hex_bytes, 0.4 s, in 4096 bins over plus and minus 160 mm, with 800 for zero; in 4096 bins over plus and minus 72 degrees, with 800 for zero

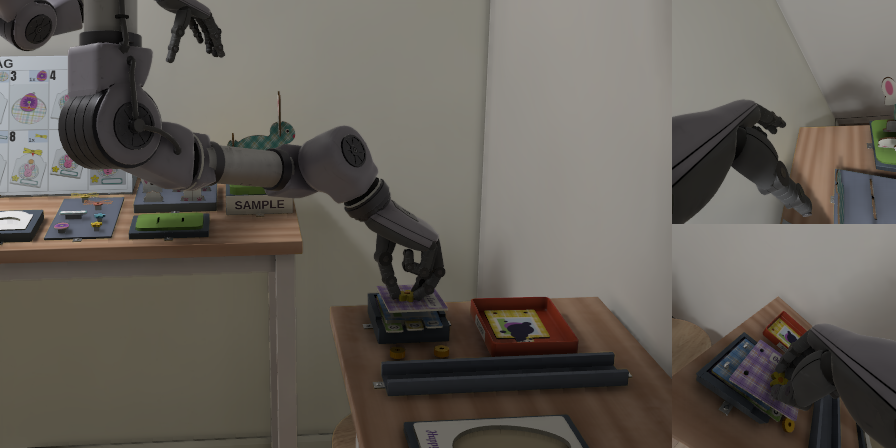R 100 537 1367, 0 100 -1, 99 0 16, 16, tips 15 31 124, 22 62 126, 5 61 125, -12 42 58, -27 39 53. L -286 327 2130, 0 100 0, -73 0 -68, 96, tips 15 12 123, 26 -105 124, 5 -106 125, -16 -106 122, -40 -102 103. Base. Camera 609, 0 31 95, 100 0 0

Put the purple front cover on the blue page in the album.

8818028177FC819813FD7800800800800800800800800800800800800800800800800800800800800800000800800800800800800800800800800800800800800800800800800
